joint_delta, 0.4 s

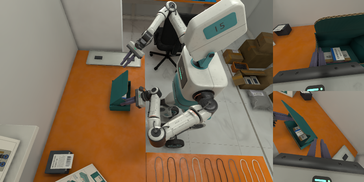R joints 132 56 -127 125 -102 41 25, 518 -152 967, 60 36 -71, 69 -68 24, 17. L joints 82 32 -105 128 -164 93 106, 513 103 847, 84 3 -54, 5 -100 3, 2. Torso joints 267. Base. Camera 461 603 1793, -4 -54 -84, -100 -1 5

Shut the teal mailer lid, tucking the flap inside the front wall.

R456424588347780549147537 L498498498498496501502498 T501 B500500500
